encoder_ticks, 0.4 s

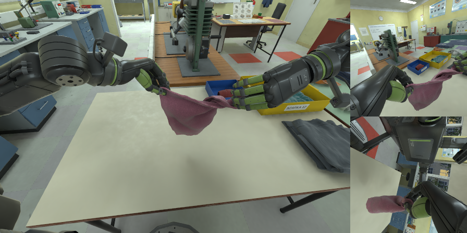R joints 132 52 -123 101 -7 65 35, 420 -103 309, 40 69 -60, -87 49 -2, 0, tips 17 46 121, 21 61 126, 4 57 124, -12 53 122, -28 56 109. L joints 91 63 -63 132 73 -61 77, 426 105 308, 16 -55 -82, -96 11 -26, 0, tips 16 -44 122, 22 -58 126, 4 -55 125, -12 -52 122, -28 -54 109. Torso joints 337. Base. Head 10 44. Camera 103 14 529, 71 12 -70, 17 -98 0
3547,2640,649,3194,1965,2789,2446,0,17,46,121,21,61,126,4,57,124,-12,53,122,-28,56,109,3088,2761,1329,3553,2882,1349,2921,0,16,-44,122,22,-58,126,4,-55,125,-12,-52,122,-28,-54,109,337,0,0,2048,2161,2548

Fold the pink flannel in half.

3564,2686,637,3269,1948,2611,2491,0,17,55,117,20,49,122,4,56,123,-12,53,122,-28,56,109,3083,2739,1325,3501,2889,1359,2880,0,17,-56,117,21,-49,122,5,-53,123,-12,-52,122,-28,-54,109,337,0,0,2048,2163,2549
